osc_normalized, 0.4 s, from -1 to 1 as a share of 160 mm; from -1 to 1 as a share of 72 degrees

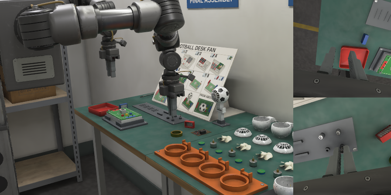R 544 -80 38, 0 0 -100, 14 -99 0, 8. L 410 280 151, 0 0 -100, 15 -99 0, 29. Base. Camera -32 -1339 469, 34 91 -25, 93 -37 -6

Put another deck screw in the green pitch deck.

[-0.368, 0.069, 0.278, 0.000, 0.000, 0.000, 1.00, 0.000, 0.000, 0.000, 0.000, 0.000, 0.000, 0.48, 0.000, 0.000, 0.000]
